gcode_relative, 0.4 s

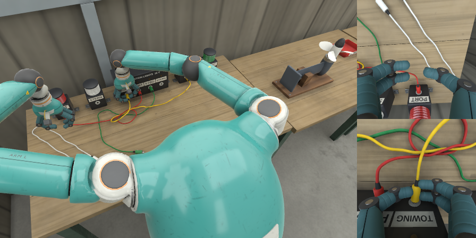R 574 89 850, 3 1 -100, -6 100 1, 7, tips 0 -13 129, 12 10 131, -12 10 131. L 455 377 932, 1 0 -100, 12 99 0, 22, tips 0 20 130, 12 -19 130, -12 -19 131. Base. Camera -175 189 1614, 55 -28 -79, -42 -91 2

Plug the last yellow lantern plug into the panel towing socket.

T1 G91 G1 X-2.7 Y0.1 Z-0.7 A0.0 B0.0 C0.0 S0.0
T2 G91 G1 X0.0 Y0.0 Z0.0 A0.0 B0.0 C0.0 S22.2
